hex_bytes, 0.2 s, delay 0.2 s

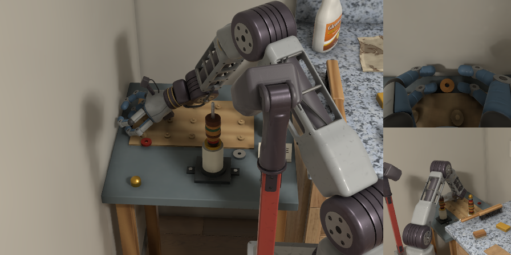R -215 1104 1375, -87 48 7, 7 -1 100, 38, tips 19 -27 130, 18 27 130, -18 27 130, -18 -27 131. Camera 1118, -1 64 77, 100 2 0

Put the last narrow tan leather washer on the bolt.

8057F980A8028007FFD5D80085B8008007A38008007AC800800862800
